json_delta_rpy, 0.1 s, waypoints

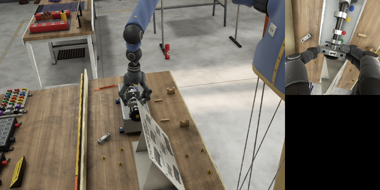R 726 -276 200, 5 1 -100, -99 -13 -5, 64, tips 0 -47 177, 15 31 170, -15 49 172. Base. Camera 873 1090 1081, -12 -84 -52, -98 17 -5

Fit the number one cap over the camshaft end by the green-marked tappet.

{"arm": {"position": {"x": -0.7, "y": 1.1, "z": -6.1}, "grip": 0.32, "thumb": {"thumb_x": 0.0, "thumb_y": 13.9, "thumb_z": -2.3}, "index": {"index_x": 0.0, "index_y": 0.3, "index_z": 0.1}, "middle": {"middle_x": 0.0, "middle_y": -20.0, "middle_z": -3.0}}, "base": {"forward": 0.0, "left": 0.1, "turn_left": 0.0}}
